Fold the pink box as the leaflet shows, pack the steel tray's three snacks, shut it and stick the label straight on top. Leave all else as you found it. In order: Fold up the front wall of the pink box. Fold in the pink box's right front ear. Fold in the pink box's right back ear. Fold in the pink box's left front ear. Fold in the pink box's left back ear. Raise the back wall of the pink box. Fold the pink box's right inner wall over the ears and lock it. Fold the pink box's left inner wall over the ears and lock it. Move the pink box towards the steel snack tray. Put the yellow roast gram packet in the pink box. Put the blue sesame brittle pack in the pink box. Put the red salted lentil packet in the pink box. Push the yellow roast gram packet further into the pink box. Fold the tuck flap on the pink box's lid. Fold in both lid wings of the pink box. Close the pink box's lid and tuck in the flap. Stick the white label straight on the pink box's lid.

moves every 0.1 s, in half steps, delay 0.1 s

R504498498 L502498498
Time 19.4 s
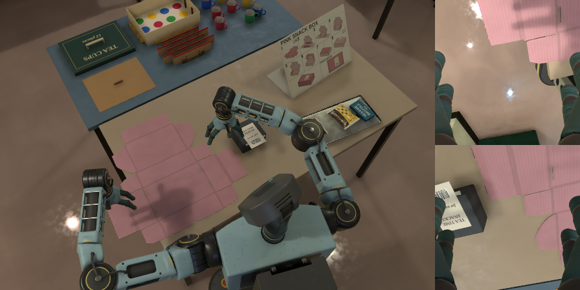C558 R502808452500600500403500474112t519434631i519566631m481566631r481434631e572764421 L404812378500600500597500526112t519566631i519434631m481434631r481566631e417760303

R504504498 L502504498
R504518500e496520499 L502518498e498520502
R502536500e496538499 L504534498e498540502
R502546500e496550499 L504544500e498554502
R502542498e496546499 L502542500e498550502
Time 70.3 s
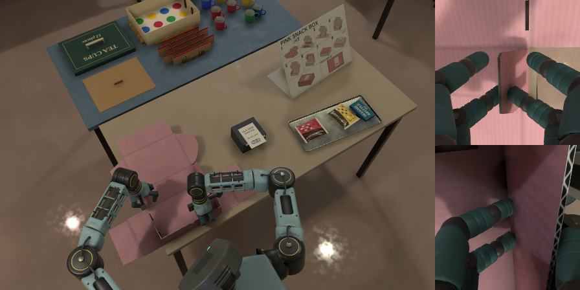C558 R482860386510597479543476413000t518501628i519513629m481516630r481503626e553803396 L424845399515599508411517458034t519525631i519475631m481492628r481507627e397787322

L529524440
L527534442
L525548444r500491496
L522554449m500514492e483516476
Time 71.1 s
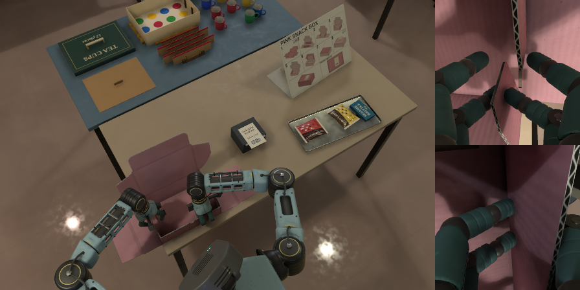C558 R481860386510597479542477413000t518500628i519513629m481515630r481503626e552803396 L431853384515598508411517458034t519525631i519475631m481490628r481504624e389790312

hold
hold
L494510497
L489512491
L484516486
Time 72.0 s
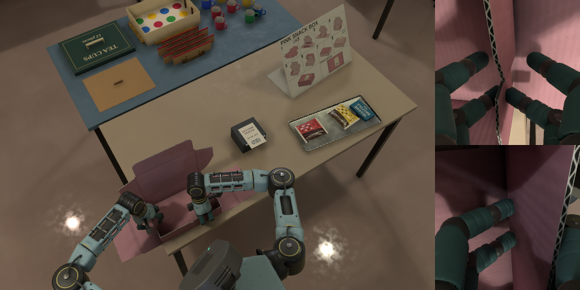C558 R481860386510597479542477412000t518500628i519513629m481515630r481503626e552803396 L429854382516598508411518458034t519525631i519475631m481491628r481504624e387790310

hold
Ri500472484m500469483r500520485 Lt500489501i500505502
Lt500482496i500513496
Lt500480494i500513496
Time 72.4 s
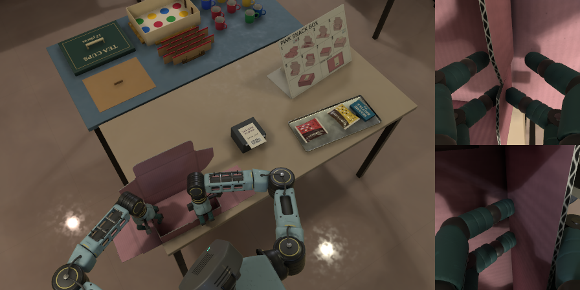C558 R481860386510597479542477412000t518500628i519513629m481515630r481503626e552803396 L429855382516598508411517458028t519520632i519477632m481491628r481504625e387790309

Lt500480492i500513496
Lt500484493i500512495
Lt500485494i500512495
Lt500485492
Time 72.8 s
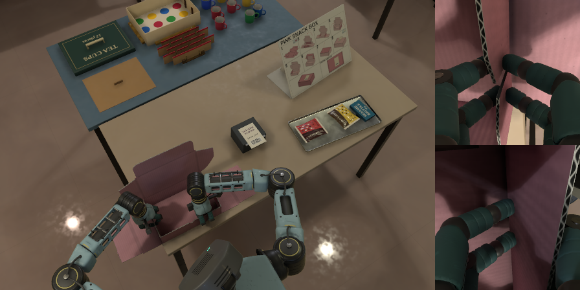C558 R481860386510597479542477412000t518500628i519513629m481515630r481503626e552803396 L429855382516598508411517458000t519501626i519487629m481491628r481504625e387790310

Lt500484490
hold
hold
hold
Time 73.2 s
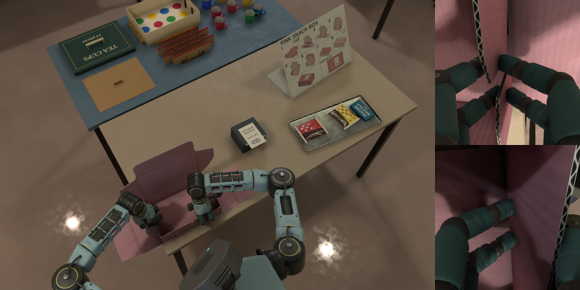C558 R481860386510597479542477412000t518500628i519513629m481515630r481503626e552803396 L429855382516598508411517458000t518497625i519484629m481491628r481504625e387790310

R504508498t500508496i500485493m500483493r500511493
R505504493t500499500i500499500m500500499r500499500
R507498491500500500500t500498500i500502500m500502500r500498500
R509488489t500496500i500504500m500504500r500496500
R511466493t500487501i500509500m500508500r500487501
R516438498t500483502i500511501m500509501r500482503
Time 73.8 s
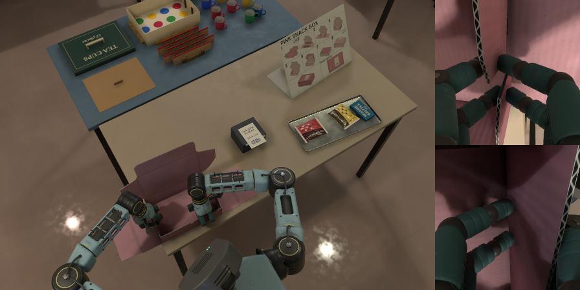C558 R482860385510597479542477412002t518498628i519516630m481517630r481499627e553803396 L429855382516598508411518458000t518497625i519484629m481491628r481504625e387790309

R521410504i500506502m500503501r500483504e517460506
R527394509498502500500t500493502i500499501m500497501r500490503e523454505
R542398517492512503500i500495501r500496502e542458501
R560414529484524504500e568470494
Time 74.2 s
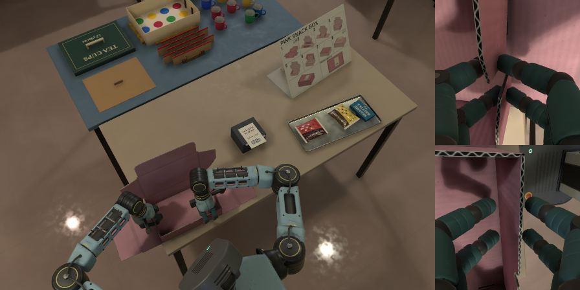C558 R485847386509597479542477412026t518481630i519524631m481523631r481482630e556798397 L429855382516598508411518458000t518497625i519484629m481491628r481504625e387790309

R582442544473540507500e599488482
R600466556465554510500i500499500e613496470
R608484563459564513500
R613496569457568513500
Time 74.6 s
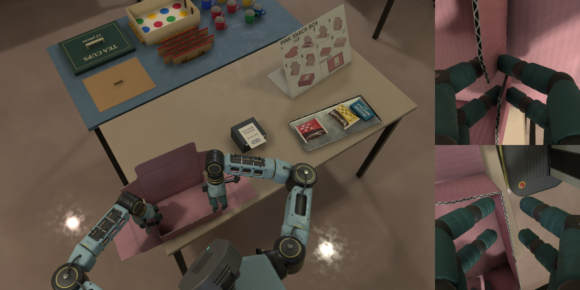C558 R497835392500594466525467409022t518481631i519519631m481519631r481481631e571794394 L429855382516598508411518458000t518497625i519484629m481491628r481505625e387790309

R606506576455568514500 L498506498505500491500
R599518585455568514500 L496506497510500481500
R588530590457570513500 L494506497514498470500
R580540595457570511500 L493506495516500468500
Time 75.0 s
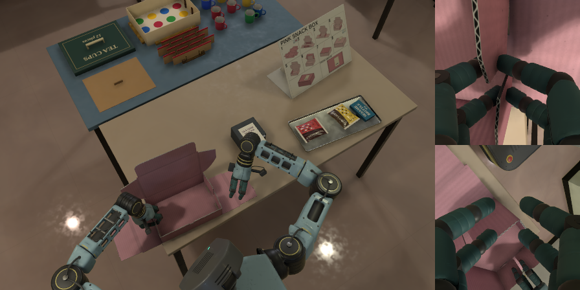C558 R515835404474582448493445417022t518481631i519519631m481519631r481481631e589795386 L429855382520598510412522459000t518497624i519484629m481491628r481505625e386791307

R572548598457570511500 L494506497516500468500
R566556599457568511500 L492504497515500472500
R554566594459568513500 L492502497513500474500
R543572587461566513500e462538519 L491500495511498478500
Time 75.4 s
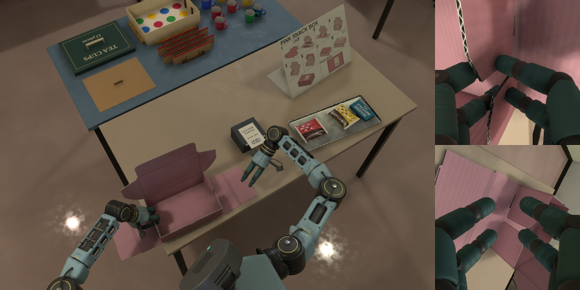C558 R527842421446564445469424442022t518481631i519519631m481519631r481481631e592799383 L429855382537591518417541462000t519496624i519483629m481491628r481504625e383795300

R527570571467556510500 L491498495510500481500
R515560553475544507500 L491496495510500483500
R504546530484526504500 L491496495510500483500
R497532512492514501500 L493496495508500483500
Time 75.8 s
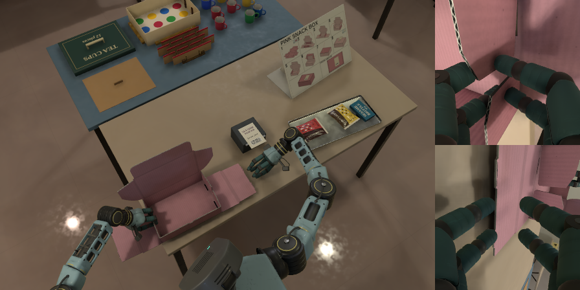C558 R533853435425549455460413472022t518481631i519519631m481519631r481481631e585805386 L428855381547585524423553465000t519496624i519483630m481490628r481504625e381798295

hold
R496506497 L498498496503500494500
hold
hold
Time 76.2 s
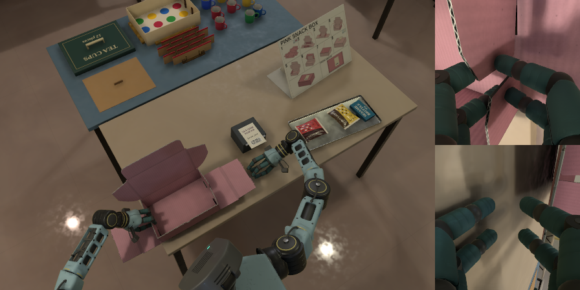C558 R533857437422546458459411478022t518481631i519519631m481519631r481481631e582807387 L427854381553581527427559466000t519496624i519483630m481491628r481504625e381799292

L500498498
hold
hold
hold
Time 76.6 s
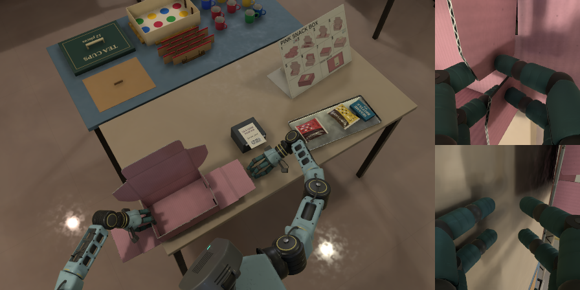C558 R533857437422547458459412478022t518481631i519519631m481519631r481481631e583807387 L427854381553581527427559467000t519496624i519483630m481491628r481504625e381799292

hold
R498498496
hold
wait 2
R482498488t500505500i500495500m500495500r500505500
